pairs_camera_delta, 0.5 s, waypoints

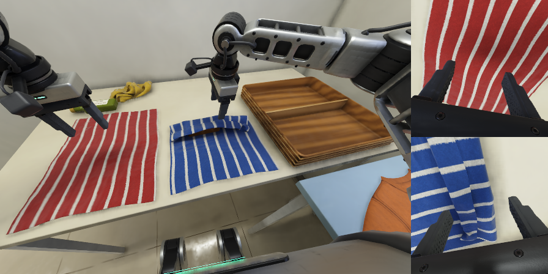R 41 -105 463, -4 52 85, -24 -84 50, 78. L -292 -24 337, 2 59 81, -95 26 -17, 66. Base. Head -9 49. Camera 385, 0 -66 -75

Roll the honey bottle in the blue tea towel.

R: position x=-40 y=-1 z=+11 rotation rx=-7.2 ry=+1.4 rz=-1.2 grip=+11 | L: position x=-49 y=+0 z=-13 rotation rx=-3.6 ry=+10.5 rz=+14.1 grip=+8 | base forward=+0 left=+0 turn_left=+0.0
